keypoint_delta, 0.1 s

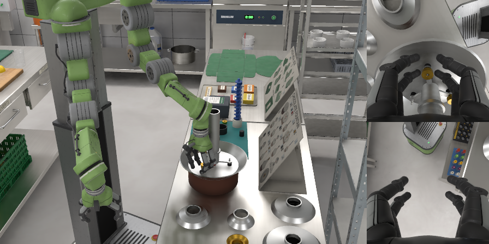R -290 973 1153, -3 94 34, 99 -1 10, 75, tips 18 -45 147, 18 45 147, -18 45 146, -18 -45 147. L 42 1025 1487, -1 100 0, -69 -1 72, 30, tips 19 23 146, 18 -23 146, -18 -23 147, -18 22 147. Base. Camera 1149, -1 48 87, 100 3 0

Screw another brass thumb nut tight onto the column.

R499500500497500499506500500t500500500i500500500m500500500r500500500 L506499497493501480508501517t500499500i500501500m500500500r500500500 B500500500
